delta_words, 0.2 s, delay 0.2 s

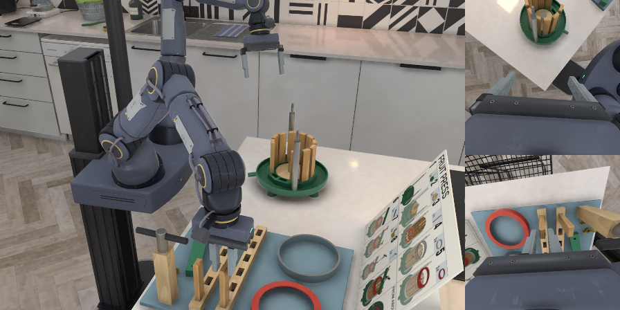R -25 653 706, 0 100 0, -94 0 34, 22. L 99 514 1473, 10 92 -39, -97 -1 -26, 110. Base. Camera 789, -1 49 87, 100 1 0

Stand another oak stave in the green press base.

R down 5 tipaway 0 close 22 L right 0 B500500500
